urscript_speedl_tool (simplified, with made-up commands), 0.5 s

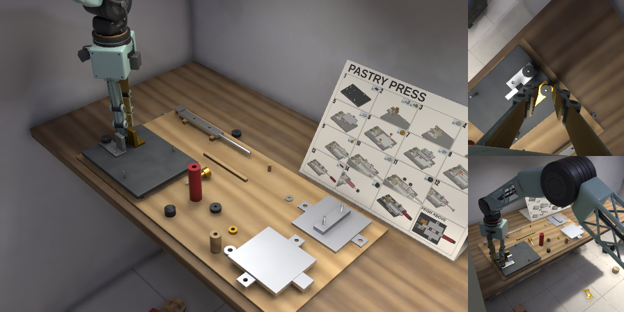R -290 776 1178, 0 100 0, 9 0 100, 33. Base. Camera 844, 0 60 80, 100 0 0

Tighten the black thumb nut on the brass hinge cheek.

speedl(in_tool([0.001, 0.000, 0.000, -0.01, 0.00, -0.19]), a=5)
rq_move(255)
set_base([0.000, 0.000, 0.000])
